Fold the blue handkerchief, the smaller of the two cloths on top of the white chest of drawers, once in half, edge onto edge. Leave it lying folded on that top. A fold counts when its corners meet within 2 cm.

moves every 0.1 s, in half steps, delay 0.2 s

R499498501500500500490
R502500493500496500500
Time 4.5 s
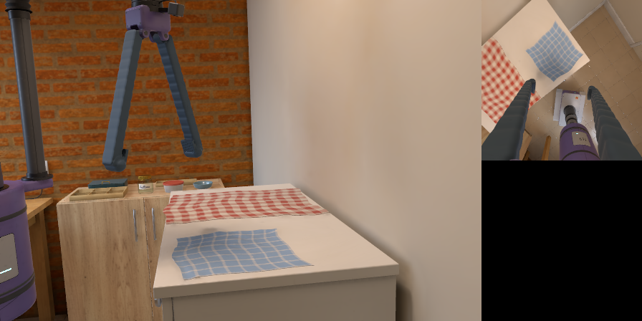C508 R454531464499600501439500421190e366371492

R510504481500490500469
R518512466500482500500
R524518452500474500475
R527522443499468499500
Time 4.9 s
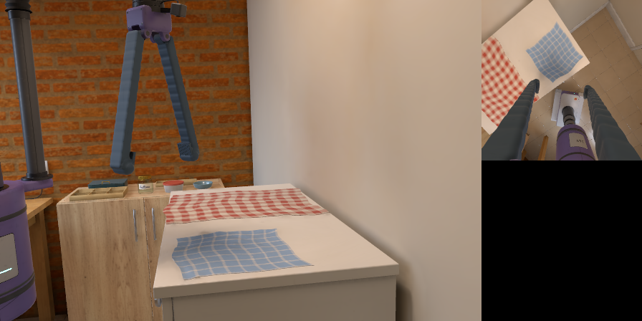C508 R456533460499600501446500416159e369372489

R529524442499468499475
R529524445497470500500
R529526445496468498475
R527530446497468497500
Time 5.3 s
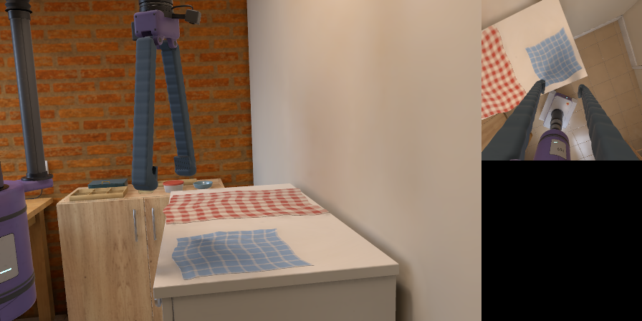C508 R463539447499600501468501405118e379378482

R524530449497470497474
R525534450496470498500
R525538453496470498474
R522542456499468499500
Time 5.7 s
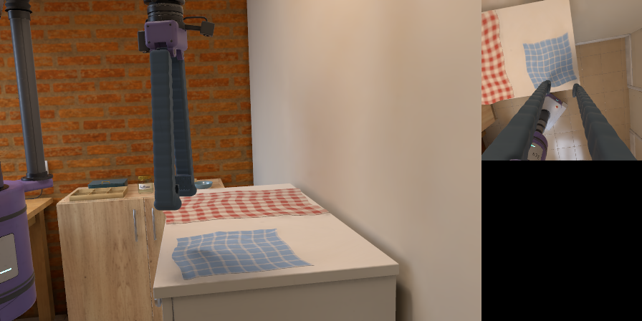C508 R469546436499600501491501400076e387384474

R519546459499468499485
R516542467497474497500
R510532478497480497500
R503518489497488497500
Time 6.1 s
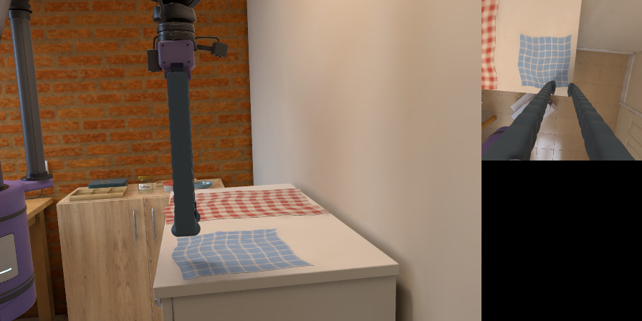C508 R474555427499600501512501401046e394389468

hold
R500498500
hold
hold
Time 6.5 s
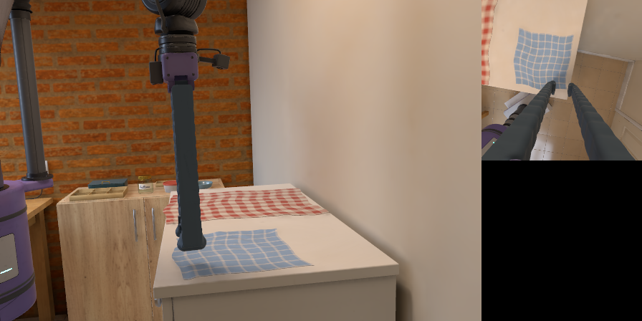C508 R475559425500600500520500402046e396392466

hold
R497494503
R497492503
R497494503
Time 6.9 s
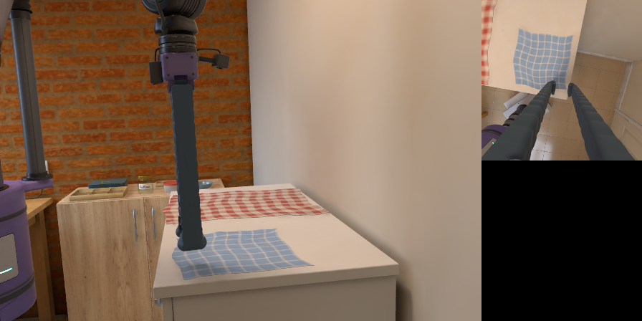C508 R475559425500600500520500402046e396392466

hold
hold
hold
R499516501500494500500
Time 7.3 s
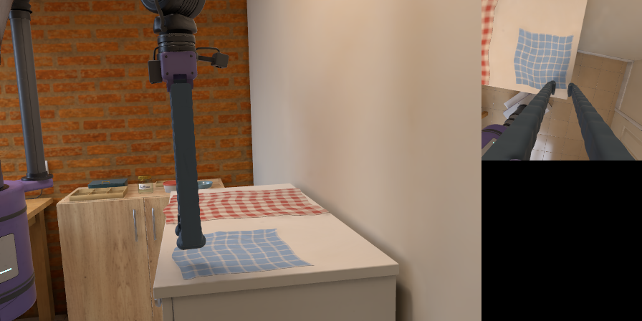C508 R475559425500600500520500402046e396391466

R499538501500488500500
R501548501500486500500
R501544501500486500500
R499532501
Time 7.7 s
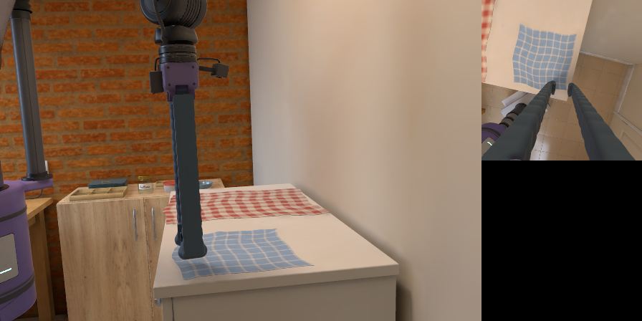C508 R475565425500600500525500403046e398393465

R497524500
R497518500
R499512501
hold
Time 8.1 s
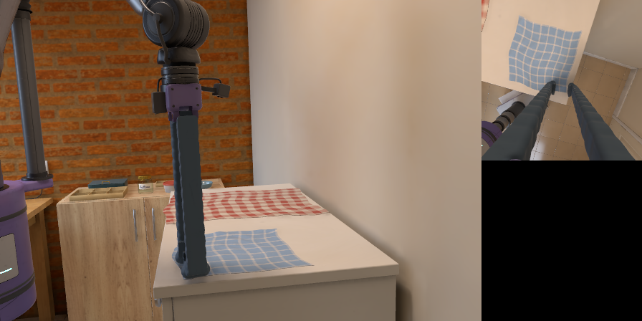C508 R475573425500600500530500405046e402397463

R499498501
hold
R499498501500498500500
hold
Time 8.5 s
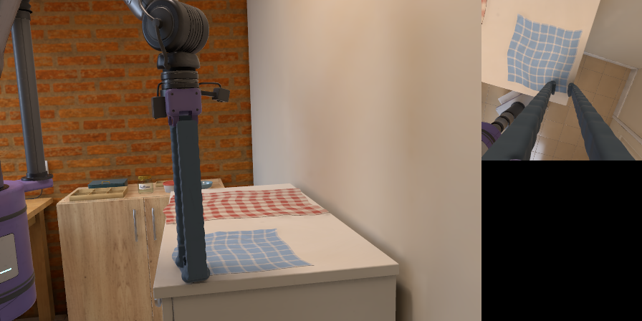C508 R475574425500600500530500405046e402397463

hold
R497500505
R495500512500500500489
R495502515
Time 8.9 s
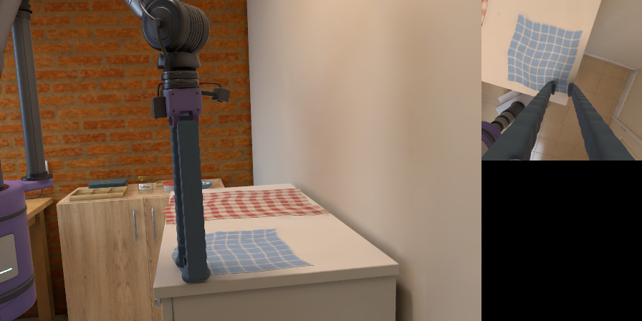C508 R475574425500600501531501405045e402397463

R495502515499500499477
R495502512
R495502512499500499490
R495502515500500500490
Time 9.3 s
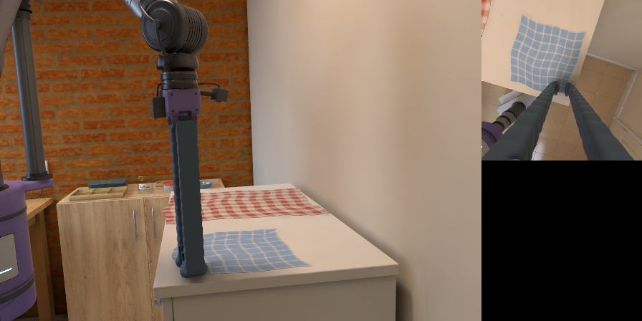C508 R474574428500600500531500405022e402397464

R496502514500500500493
R497502511500500500494
hold
R497500503500500500495
